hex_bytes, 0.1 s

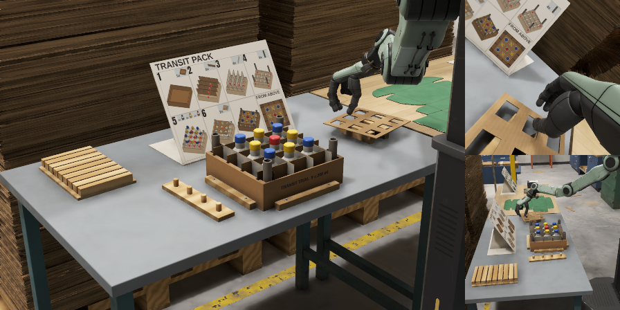R 336 716 2034, -4 100 4, -72 -6 69, 26, tips 20 33 148, 31 79 150, 8 79 150, -13 48 80. Base. Camera 780, -1 39 92, 100 2 0

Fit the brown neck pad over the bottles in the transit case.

8067F0849800800800C67800800800800800800800800800800800800800800800
